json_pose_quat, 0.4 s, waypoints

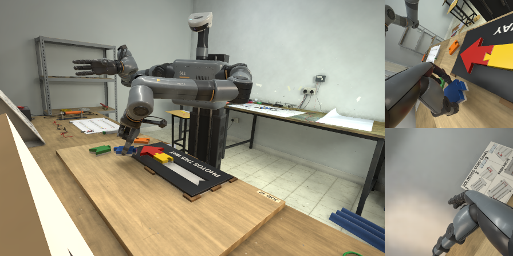R 514 -284 1213, 89 46 -2, 46 -88 -14, 96, tips 17 -13 122, 29 106 124, 6 107 125, -18 107 121. L 590 -37 931, 19 -29 -94, 74 67 -5, 28, tips 16 -14 124, 26 -73 125, 6 -44 65, -13 -42 57. Base. Camera 1140 483 1209, -88 -41 -26, -44 90 6
{"right": {"position": [0.514, -0.284, 1.213], "rotation": [0.213, -0.704, -0.123, -0.666], "gripper": 0.096, "thumb": [0.017, -0.013, 0.122], "index": [0.029, 0.106, 0.124], "middle": [0.006, 0.107, 0.125], "ring": [-0.018, 0.107, 0.121]}, "left": {"position": [0.590, -0.037, 0.931], "rotation": [0.148, 0.397, 0.901, -0.095], "gripper": 0.028, "thumb": [0.016, -0.014, 0.124], "index": [0.026, -0.073, 0.125], "middle": [0.006, -0.044, 0.065], "ring": [-0.013, -0.042, 0.057]}, "base": [0.000, 0.000, 0.000]}

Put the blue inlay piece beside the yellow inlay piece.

{"right": {"position": [0.514, -0.284, 1.214]}, "left": {"position": [0.569, 0.016, 0.936], "rotation": [0.128, 0.529, 0.831, -0.114], "gripper": 0.014, "thumb": [0.017, -0.028, 0.122], "index": [0.025, -0.059, 0.122], "middle": [0.006, -0.045, 0.063], "ring": [-0.013, -0.043, 0.056]}}
